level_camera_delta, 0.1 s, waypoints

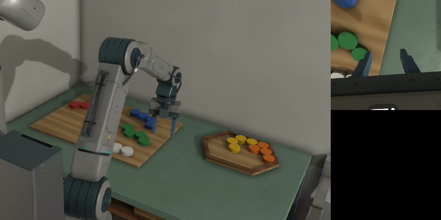R 62 836 1438, 0 100 0, 99 0 -16, 57. Base. Camera 901, 4 46 89, 100 -8 0

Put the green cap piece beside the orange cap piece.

R443510497500505500500 B500500500
